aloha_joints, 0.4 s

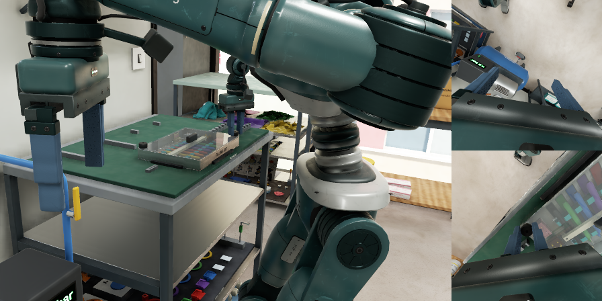R joints 81 116 -114 134 -110 66 -105, 184 -431 904, -1 0 -100, 80 60 0, 23. L joints 18 86 -3 105 90 -105 16, 359 478 1089, 0 0 -100, 0 100 0, 110. Torso joints 458. Base. Camera 203 885 1251, 1 -95 -30, -100 -2 4
[0.313, 1.497, -0.053, 1.834, 1.570, -1.841, 0.277, 1.00, 1.416, 2.029, -1.984, 2.347, -1.922, 1.144, -1.828, 0.21, 0.458, 0.000, 0.000, 0.000]

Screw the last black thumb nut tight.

[0.317, 1.496, -0.054, 1.833, 1.570, -1.844, 0.277, 1.00, 1.506, 2.052, -2.039, 2.354, -1.939, 1.182, -1.115, 0.18, 0.458, 0.000, 0.000, 0.000]
